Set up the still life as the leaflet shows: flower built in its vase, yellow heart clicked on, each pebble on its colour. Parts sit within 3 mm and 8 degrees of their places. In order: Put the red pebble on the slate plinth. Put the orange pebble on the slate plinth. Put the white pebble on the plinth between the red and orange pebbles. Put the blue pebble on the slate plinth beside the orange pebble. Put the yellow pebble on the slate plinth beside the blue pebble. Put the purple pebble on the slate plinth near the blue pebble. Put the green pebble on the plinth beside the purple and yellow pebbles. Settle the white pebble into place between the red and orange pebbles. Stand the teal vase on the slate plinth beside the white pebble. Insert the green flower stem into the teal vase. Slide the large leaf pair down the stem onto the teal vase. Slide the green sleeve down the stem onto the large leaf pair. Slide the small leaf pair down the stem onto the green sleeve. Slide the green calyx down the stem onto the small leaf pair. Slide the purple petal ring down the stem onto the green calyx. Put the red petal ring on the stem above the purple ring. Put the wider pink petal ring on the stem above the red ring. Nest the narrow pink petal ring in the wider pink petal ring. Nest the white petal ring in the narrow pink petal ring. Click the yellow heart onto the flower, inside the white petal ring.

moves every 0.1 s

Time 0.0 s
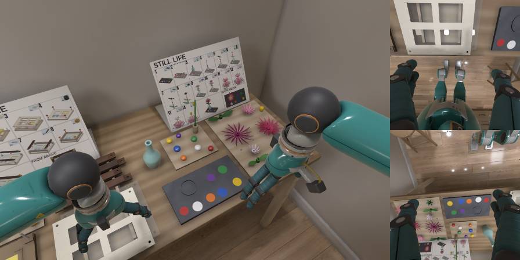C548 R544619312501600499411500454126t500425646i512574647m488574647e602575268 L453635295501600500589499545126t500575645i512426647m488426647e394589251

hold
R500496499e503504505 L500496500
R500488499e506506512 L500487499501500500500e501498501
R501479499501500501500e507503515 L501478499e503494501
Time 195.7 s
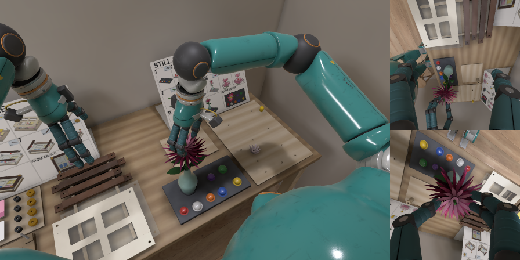C548 R494618345494600497449495414051t500466646i512534647m488533647e563575379 L434600335519598507467500594126t500575645i512426647m488426647e421573263

Rt500496500i500504500m500504500
Rt500495500i500505500m500505500
Rt500493500i500505500m500506500
Rm500505500
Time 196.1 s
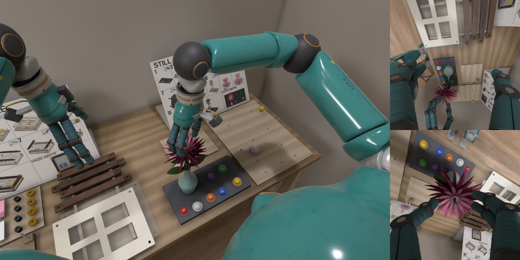C548 R494618345494600497449494414060t500461646i512539647m488538647e563575379 L434600335519598507467500594126t500575645i512426647m488426647e421573263

hold
hold
R500491500t500501500i500499500m500499500
R501481501t500503500i500498500m500498500
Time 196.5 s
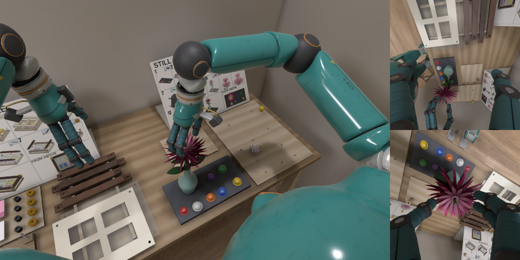C548 R494617345494600497449494414065t500458646i512540647m488541647e563574378 L434600335519598507467500594126t500575645i512426647m488426647e421573263

R508474505t500501500i500500499m500500499e509484498
R518474511t500503500i500498500m500498500
R530488519500499499500t500500499i500499500m500499500
R538508525t500500499
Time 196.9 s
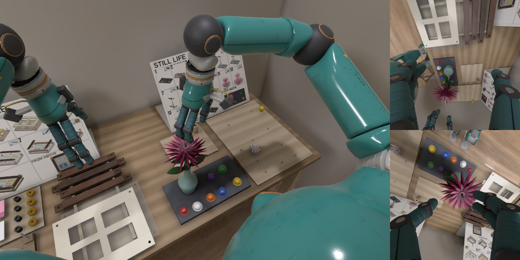C548 R502608349494600497450495414061t500461646i512539647m488539647e571570380 L434600335519598507467500594126t500575645i512426647m488426647e421572263

R539522526500499499500t500499500
R537529523
R535534521500499499500i500501500e540517513
R534536521e539518510
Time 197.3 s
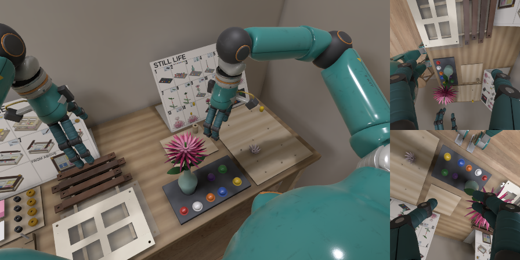C548 R518620359495600497451495413062t500460645i512539647m488539647e589578387 L434600335519598507467500594126t500575645i512426647m488426647e421573263

R533538521500499499500e539521508
R532538521501499499500
R532538520501499499500
R532538520500499499500
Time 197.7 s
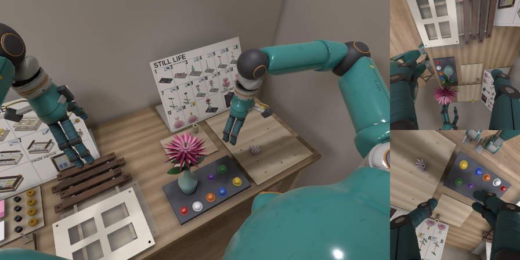C548 R532636368496600498452496412062t500460645i512539647m488539647e606587389 L434600335519598507467500594126t500575645i512426647m488426647e421572263

R532537521500499499500
R532538521500499499500
R532538520500499499500
R532538520500499499500
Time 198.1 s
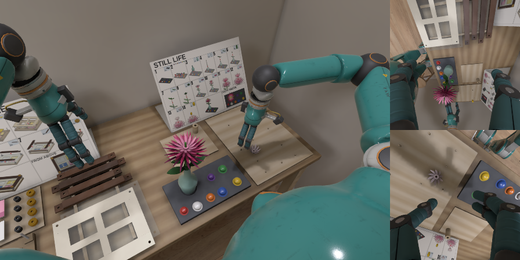C548 R546652377497600497453497412062t500460645i512539647m488539647e622594387 L434600335519598507467500594126t500575645i512426647m488426647e421573263

R529538518501499499500
R525537516e523508492
R517531511500499499500e515506495
R510522506
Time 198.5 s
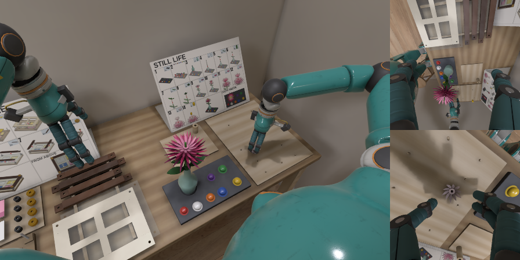C548 R557668383499600498454497411062t500460645i512539647m488539647e632598384 L434600335519598507467500594126t500575645i512426647m488426647e421572263

R504512502
R501504501
hold
hold
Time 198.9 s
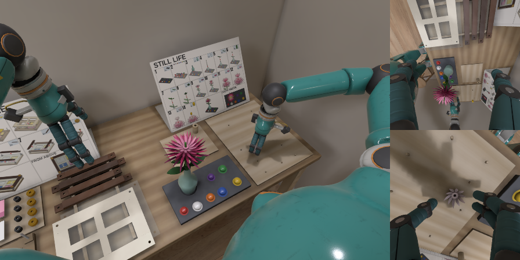C548 R558671384499600498454497411062t500460645i512539647m488539647e632599384 L434600335519598507467500594126t500575645i512426647m488426647e421572263

R500507500t500504500i500496500m500496500
R500514500t500505500i500495500m500495500
R500517500t500505500i500495500m500495500
R499514500t500502500i500498500m500498500
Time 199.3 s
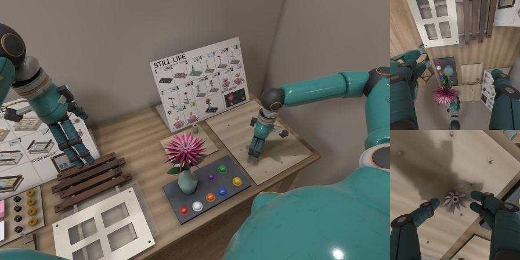C548 R558676384499600497454497411053t500464646i512535647m488534647e632602384 L434600335519598507467500594126t500575645i512426647m488426647e421572263

R500509500t500503500i500498500m500498500
R500503500t500502500
Rt500502500i500498500m500498500
Rt500501500i500499500m500499500
Rt500504500i500496500m500496500
Rt500505500i500490500m500495500
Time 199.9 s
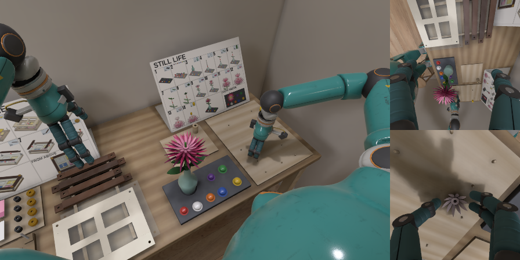C548 R558678384499600498454497411049t500467646i512533647m488532647e631603384 L434600335519598507467500594126t500575645i512426647m488426647e421572263

Rt500505500i500495500m500495500
Rt500505500i500494500m500495500
Rt500505500i500496500m500495500
Rt500502499i500498499m500498499
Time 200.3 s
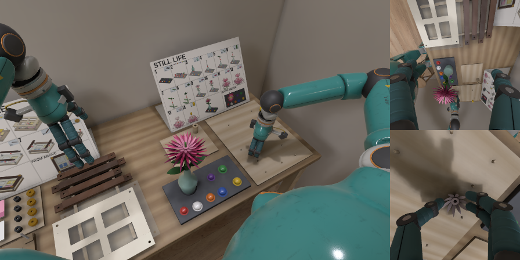C548 R558678384499600498454497411036t500473646i512526647m488526647e631603384 L434600335519598507467500594126t500575645i512426647m488426647e421572263

Rt500502499i500498499m500498499
Rt500503499i500497499
Rm500498500
hold
